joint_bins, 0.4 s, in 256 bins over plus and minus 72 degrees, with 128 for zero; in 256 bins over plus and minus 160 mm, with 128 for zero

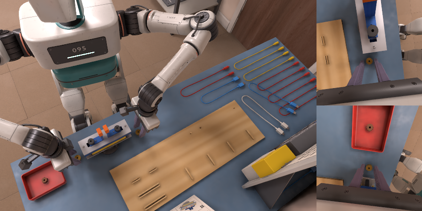R joints 120 32 -120 97 -59 69 -49, 467 -127 33, -3 15 -99, -98 -19 0, 33. L joints 123 39 -120 109 -66 66 -19, 437 140 34, 3 -15 -99, -98 -19 0, 35. Torso joints 209. Base. Camera 759 33 923, -40 22 -89, 34 94 8

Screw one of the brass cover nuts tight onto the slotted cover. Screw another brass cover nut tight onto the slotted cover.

127 127 125 129 127 124 128 67 126 128 127 129 125 125 129 70 128 128 128 128
